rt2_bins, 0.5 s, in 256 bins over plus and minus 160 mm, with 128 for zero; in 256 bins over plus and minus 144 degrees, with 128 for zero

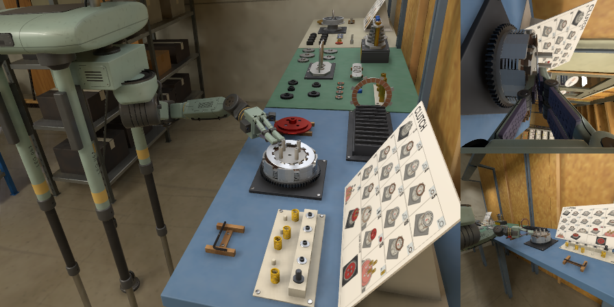R 637 47 91, 70 -70 -14, 10 -10 99, 2. Base. Camera 834 -919 605, -29 82 -49, 95 29 -8

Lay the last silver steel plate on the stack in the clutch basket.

0 126 130 131 128 128 128 220 128 128 128
